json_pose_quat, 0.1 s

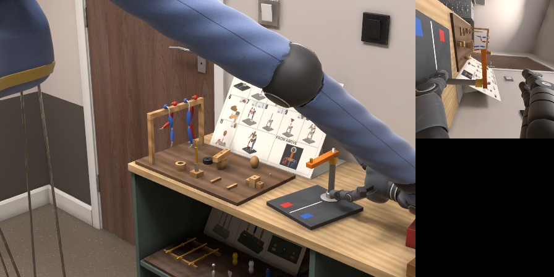R 716 -591 143, 27 96 2, -1 -2 100, 152, tips 0 -91 177, 15 90 178, -15 90 178. Base. Camera -769 -1289 825, 75 56 -35, 60 -80 -1
{"arm": {"position": [0.716, -0.591, 0.143], "rotation": [0.097, 0.094, 0.695, 0.707], "gripper": 0.152, "thumb": [0.000, -0.091, 0.177], "index": [0.015, 0.090, 0.178], "middle": [-0.015, 0.090, 0.178]}, "base": [0.000, 0.000, 0.000]}

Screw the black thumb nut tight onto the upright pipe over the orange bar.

{"arm": {"position": [0.717, -0.591, 0.156], "gripper": 0.150, "thumb": [0.000, -0.083, 0.177], "index": [0.015, 0.082, 0.178], "middle": [-0.015, 0.082, 0.178]}}
